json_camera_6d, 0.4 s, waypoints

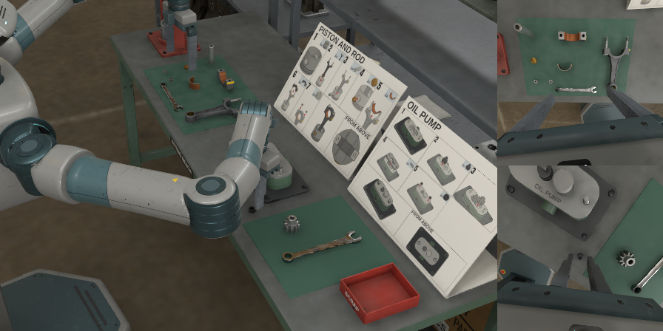R 10 88 1714, -2 79 62, 75 42 -52, 34. L -209 -336 2064, -2 79 61, 55 52 -65, 128. Base. Camera 1958, 2 -79 -61
{"right": {"position": [0.010, 0.088, 1.714], "rotation": [0.666, -0.450, 0.595, 0.746, 0.421, -0.516], "gripper": 0.034}, "left": {"position": [-0.209, -0.336, 2.064], "rotation": [0.835, -0.322, 0.447, 0.550, 0.523, -0.651], "gripper": 0.128}, "base": [0.000, 0.000, 0.000]}

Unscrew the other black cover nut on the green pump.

{"right": {"position": [0.013, 0.051, 1.708], "rotation": [0.911, -0.238, 0.336, 0.411, 0.561, -0.718], "gripper": 0.026}, "left": {"position": [-0.209, -0.336, 2.064], "rotation": [0.834, -0.321, 0.448, 0.550, 0.523, -0.650], "gripper": 0.128}, "base": [0.000, 0.000, 0.000]}
